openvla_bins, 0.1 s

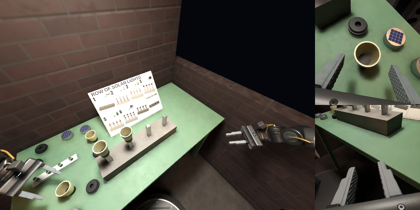R 391 183 613, -95 19 26, 2 -76 64, 35. L -439 322 461, 63 64 44, -22 69 -69, 74. Base. Camera 662, 0 -70 -71

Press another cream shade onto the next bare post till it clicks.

128 128 128 128 128 128 81 135 134 132 128 128 128 172 128 128 128
